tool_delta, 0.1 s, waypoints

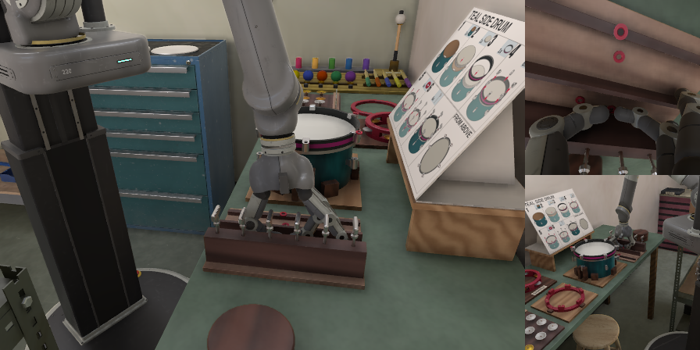R 37 449 575, 8 98 -18, 100 -7 6, 6, tips 0 -17 158, 30 105 171, 0 13 160, -30 103 172. Base. Camera 468, -1 47 88, 100 2 0

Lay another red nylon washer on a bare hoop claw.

R498501489501499501494t500503499i500496503m500496497r500502500 B501500500
